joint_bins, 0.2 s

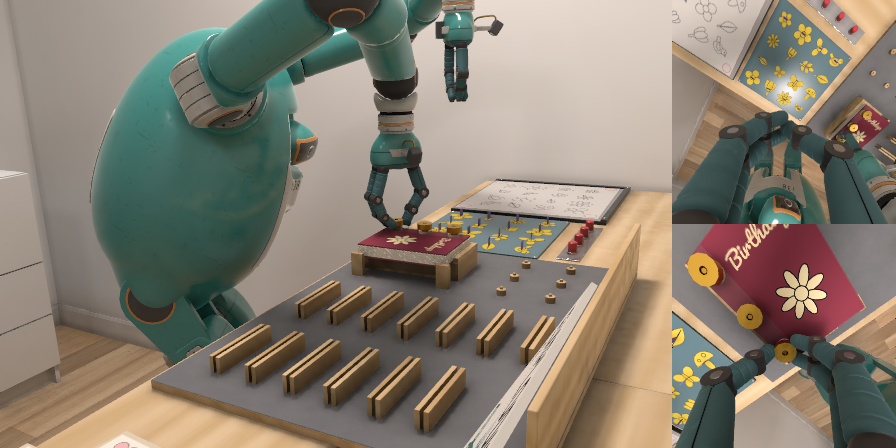R joints -47 137 68 135 100 -65 -123, 326 -205 85, -1 -1 -100, -94 -34 1, 15, tips 0 -17 146, 12 15 146, -12 15 147. L joints 122 35 -60 84 -78 109 -11, 468 -18 276, 0 0 -100, -1 -100 0, 0, tips 0 5 144, 12 -4 147, -12 -4 147. Torso joints 418. Base. Camera 208 -1293 375, 1 97 -26, 100 -2 -5

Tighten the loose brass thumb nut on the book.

130 129 125 128 127 130 219 1 128 129 127 128 127 128 128 128 127 127 128 128 128 128 128 128 0 128 128 128 128 128 128 128 128 128 129 128 128 128
